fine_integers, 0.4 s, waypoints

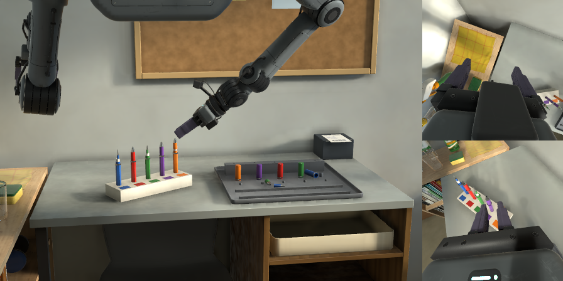R 374 -73 176, 20 78 -60, 97 -25 1, 23. L 466 368 326, 40 19 -90, 17 -98 -12, 94. Base. Camera -1459 81 579, 96 -13 -23, -14 -99 0
37395,-7338,17638,-18965,-14785,-9593,2257,46636,36780,32607,-29052,-2133,-6359,9400,0,0,0

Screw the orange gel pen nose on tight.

38086,-6535,17828,-16807,-20530,-5036,2257,46615,36814,32616,-29041,-2106,-6356,9400,-3,7,-1
